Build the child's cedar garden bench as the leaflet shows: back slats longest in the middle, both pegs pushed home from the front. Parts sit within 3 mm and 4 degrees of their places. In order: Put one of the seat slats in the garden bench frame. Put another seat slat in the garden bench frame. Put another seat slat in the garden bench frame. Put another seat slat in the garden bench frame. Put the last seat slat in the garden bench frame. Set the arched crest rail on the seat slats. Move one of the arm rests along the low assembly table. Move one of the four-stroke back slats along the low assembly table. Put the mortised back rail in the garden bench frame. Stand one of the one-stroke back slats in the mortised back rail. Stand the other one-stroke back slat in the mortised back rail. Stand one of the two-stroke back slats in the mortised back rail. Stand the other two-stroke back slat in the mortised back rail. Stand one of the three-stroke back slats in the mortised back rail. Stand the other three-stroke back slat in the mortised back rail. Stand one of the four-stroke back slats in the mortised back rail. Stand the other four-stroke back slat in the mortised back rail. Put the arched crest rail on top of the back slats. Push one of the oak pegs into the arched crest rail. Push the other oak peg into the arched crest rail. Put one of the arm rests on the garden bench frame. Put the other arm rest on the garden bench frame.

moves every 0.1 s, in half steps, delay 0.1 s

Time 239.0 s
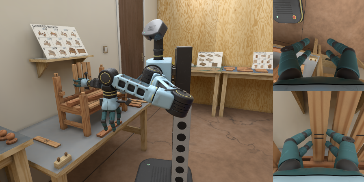C516 R372578599411500546546499589033t519477631i519526631m481526631r481476631e491595598 L467591424500600500479500402044t518530631i519470631m481470631r481530631e538562410

Rt500499500i500501500m500501500r500499500
Rt500497500i500503500m500503500r500497500
Rt500496500i500504500m500504500r500496500
R502498500
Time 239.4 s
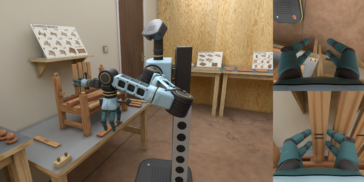C516 R372578599411500546546499589038t519474631i519528631m481528631r481474631e491595598 L467591424500600500479500402044t518530631i519470631m481470631r481530631e538562410

Ri500501500
hold
R504498501
R517500496
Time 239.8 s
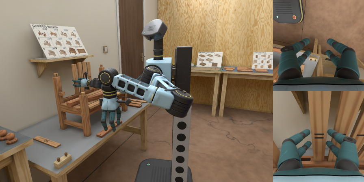C516 R372579599411500546546499589043t519472631i519530631m481530631r481471631e491595598 L467591424500600500479500402044t518530631i519470631m481470631r481530631e538562410

R536504486
R556504478500500498500
R570500473t500499500r500499500
R588496485498502489500
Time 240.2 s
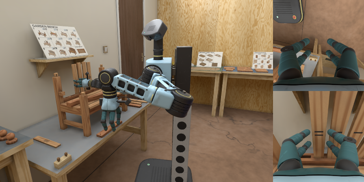C516 R375579597411501546546499589043t519471631i519530631m481531631r481471631e493598599 L467591424500600500479500402044t518530631i519470631m481470631r481530631e538562410

R605492508499502479500e556538525
R614488547494502466500e555530546
R617486580490498455500e551518561
R618488601484494447500e544508568
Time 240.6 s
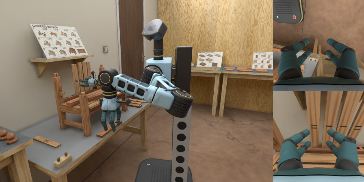C516 R390578597412509547546496588044t519471631i519530631m481531631r481470631e502604602 L467591424500600500479500402044t518530631i519470631m481470631r481530631e538562410

R621488608476490443500e538500566
R620492602474488445500e531494561
R617492591471486448500e525490553
R603494577474486455500
